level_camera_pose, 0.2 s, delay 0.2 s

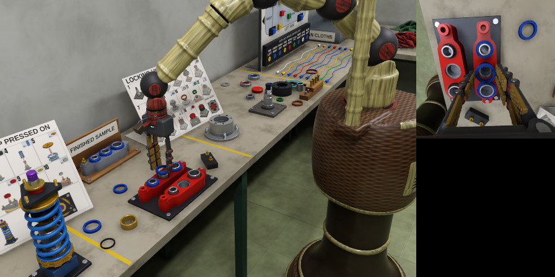R -184 710 1136, -1 100 -1, -81 0 58, 46. Base. Camera 799, -2 48 88, 100 5 0
R454678534499600499419500558046 B500500500

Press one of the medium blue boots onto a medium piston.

R454681534499600499419500558040
